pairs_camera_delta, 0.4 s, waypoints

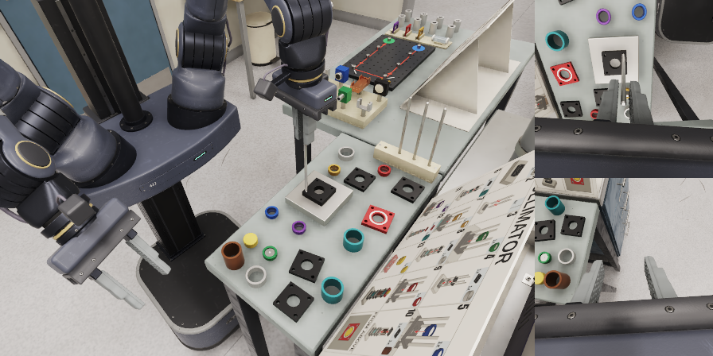R -170 151 508, 64 71 30, -46 67 -58, 48. L 71 -82 672, 10 68 72, -64 -51 57, 12. Base. Camera 630, -9 -69 -72

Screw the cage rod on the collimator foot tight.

R: position x=+1 y=+0 z=+0 rotation rx=-0.2 ry=+0.0 rz=-0.1 | L: position x=+0 y=+0 z=+1 rotation rx=-4.5 ry=-30.6 rz=-31.9 grip=-5 | base forward=+0 left=-1 turn_left=+0.0
